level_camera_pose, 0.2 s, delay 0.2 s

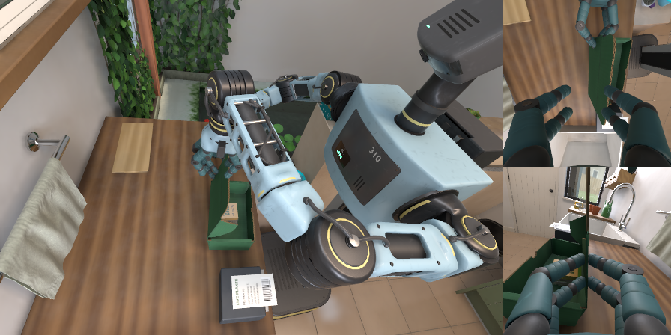R -2 615 464, 3 17 -98, -96 -25 -7, 0, tips 19 -8 126, 19 6 126, -19 6 126, -19 -7 126. L -6 463 373, -6 100 0, 100 6 6, 44, tips 18 30 131, 19 -30 131, -19 -30 131, -19 30 131. Base. Camera 743, 14 76 63, 98 -18 0
R499654366503517402404475493000t500500500i500500500m500500500r500500500 L498616343494600500600506506044t500500500i500500500m500500500r500500500 B500500500

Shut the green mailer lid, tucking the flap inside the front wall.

R503656366498516401415447493000t500515492i500471479m500473481r500536466 L504623342485599499599515506045m500499500r500501500
